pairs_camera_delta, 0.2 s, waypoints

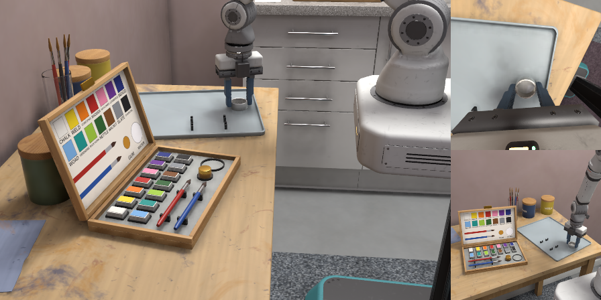R 35 -127 1410, 1 89 46, 97 -12 20, 43. Base. Camera 562, -1 -89 -46

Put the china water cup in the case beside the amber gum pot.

position x=+0 y=-2 z=-1 rotation rx=+0.1 ry=+0.0 rz=+0.0 grip=-5 | base forward=+0 left=+0 turn_left=+0.0
